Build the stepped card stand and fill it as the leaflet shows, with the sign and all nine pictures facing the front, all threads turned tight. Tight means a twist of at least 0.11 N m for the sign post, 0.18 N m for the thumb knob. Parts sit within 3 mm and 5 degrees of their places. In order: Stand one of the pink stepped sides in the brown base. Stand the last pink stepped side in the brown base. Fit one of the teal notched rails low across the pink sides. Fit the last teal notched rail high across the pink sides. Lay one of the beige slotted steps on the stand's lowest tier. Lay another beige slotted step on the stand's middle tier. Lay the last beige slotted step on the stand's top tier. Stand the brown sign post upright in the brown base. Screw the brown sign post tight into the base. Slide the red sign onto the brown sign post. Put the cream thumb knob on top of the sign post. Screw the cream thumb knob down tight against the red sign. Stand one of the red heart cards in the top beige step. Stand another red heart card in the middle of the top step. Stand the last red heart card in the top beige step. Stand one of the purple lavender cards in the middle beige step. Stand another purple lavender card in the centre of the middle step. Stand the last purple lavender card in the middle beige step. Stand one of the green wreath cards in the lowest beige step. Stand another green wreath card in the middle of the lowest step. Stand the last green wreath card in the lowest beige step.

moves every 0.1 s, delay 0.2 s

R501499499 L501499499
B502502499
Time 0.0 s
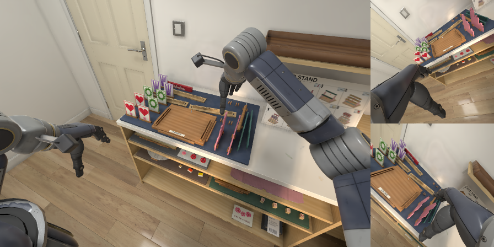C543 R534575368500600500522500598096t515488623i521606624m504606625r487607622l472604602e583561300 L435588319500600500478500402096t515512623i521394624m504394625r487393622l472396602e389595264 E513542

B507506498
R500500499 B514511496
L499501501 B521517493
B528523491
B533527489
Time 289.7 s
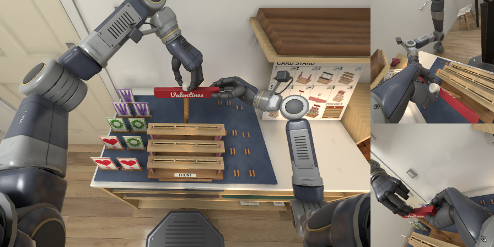C555 R525589352403526498498501600018t515531624i521563626m504564625r488564622l473566609e586619261 L501581352499600500419499558021t516471624i524436625m506435625r490458557l478459551e429554319 E500554

L500498498500511500500t500503500i500498500m500497500
Lt500504500i500497500m500495500
Lt499504500i499494500m500494500r500501502l500500502
Lr499499505l501501503
Lt499502500r500500505
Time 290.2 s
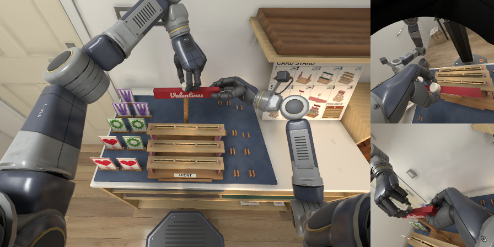C555 R525589352403526498498501600018t515531624i521563626m504564625r488564622l473566609e586619261 L502581352500600500446500584030t516476624i525432625m506431625r491459557l478460552e444549321 E500554

L500500498l501502503
Lr500500502l501501503
L499500498r500500502l500500502
Lr500500502l500500502
Lr500500502
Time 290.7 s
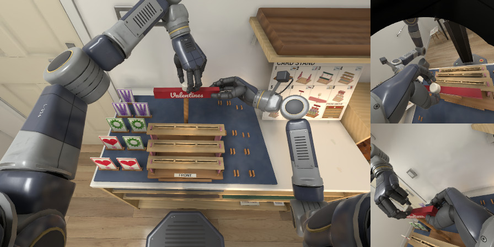C555 R525589352403526498498501600018t515531624i521563626m504564625r488564622l473566609e586619261 L502581352500600500445500584036t516479624i524428625m506428625r490459563l479462557e444549321 E500554

Lr500500502
L500500498500488500500l500499501
L499500499500467500500e464510497
L498499499500454500500
L497499498500449500500e448509487
L499499498500448499500
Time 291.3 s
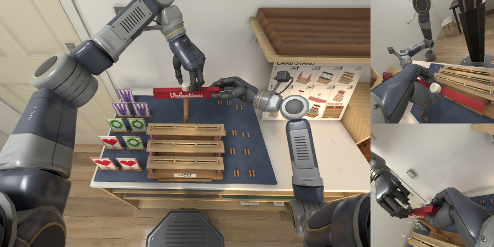C555 R525589352403526498498501600018t515531624i521563626m504564625r488564622l473566609e585619261 L502581352499600500422500562036t515479624i524428625m506428625r490460566l479461559e436552320 E500554

L500499498500448499500
L500499498500449500500e468489485
L500499498501452500500
L500499498501454499500
L500499499500454499500e497470495
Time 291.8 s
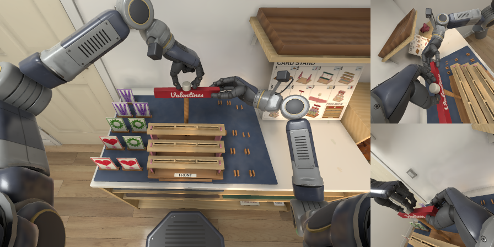C555 R525589352403526498498501600018t515531624i521563626m504564625r488564622l473566609e586619261 L502581352499600499405499470036t515479624i524428625m506428625r490460566l479461559e413552312 E500554

L501499499500454500500e507474501
L501499499500453500500e520482508
L501500499500450500500t500496500i500505500m501504500
L501499499500448500500m501505500
L500499499500448500500t500496500i500506500m500505500e546480512
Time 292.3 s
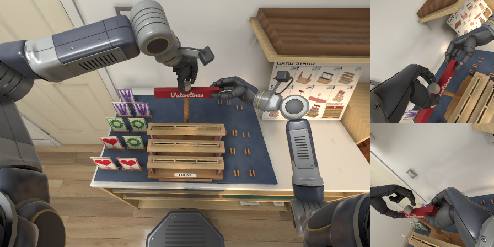C555 R525589352403526498498501600018t515531624i521563626m504564625r488564622l473566609e586619261 L502581352500600499463499407036t515479624i524428626m506428625r490460566l479461559e413539311 E500554

L500499499500448500500t499496500i500504500m500505500
L500499498500455501500i500503500
L499500498500491501500t500501500i500501500m500501500e510499502
R499499499 L499501498499530501500t502493498i499504499m500504498r500500499l500500499
L497500498499548500500t501487497i499507498m499507497r500500497l501500497e454509490
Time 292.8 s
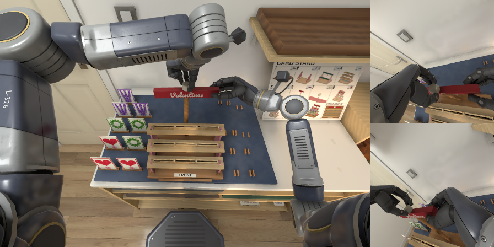C555 R525589352403526498498501600018t515531624i521563626m504564625r488564622l473566609e585619261 L502581352500600500545500411024t514474624i524435626m507434626r490460566l479461559e436531317 E500554

L497499498500551499500t500488497i499505498
L498499498500551500500t498488497i499505498m500506498r500500497l501499497e458522488
L499499499500550500500t497487496i499506498m500507497r500500497
L499498499500548499500i499507498m500508497l500500498e475528492
L498498500500547499500r499500497l500500498
